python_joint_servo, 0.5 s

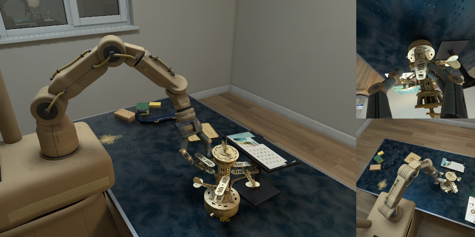R joints 19 46 87 -51 47 -4, 417 -220 903, 7 -45 -89, 100 4 6, 46, tips 0 -31 122, 10 30 123, -10 30 124. Torso joints 447. Camera -6 -786 1399, 47 76 -46, 85 -53 -1
arm.servo_j([0.331, 0.801, 1.512, -0.888, 0.826, -0.076])
arm.gripper.move(0.046)
arm.move_thumb(0.000, -0.031, 0.122)
arm.move_index(0.010, 0.030, 0.123)
arm.move_middle(-0.010, 0.030, 0.124)
torso.move(0.447)

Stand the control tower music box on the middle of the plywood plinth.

arm.servo_j([0.357, 0.765, 1.462, -0.753, 0.961, -0.187])
arm.gripper.move(0.073)
arm.move_thumb(0.000, -0.047, 0.122)
arm.move_index(0.010, 0.046, 0.123)
arm.move_middle(-0.010, 0.046, 0.123)
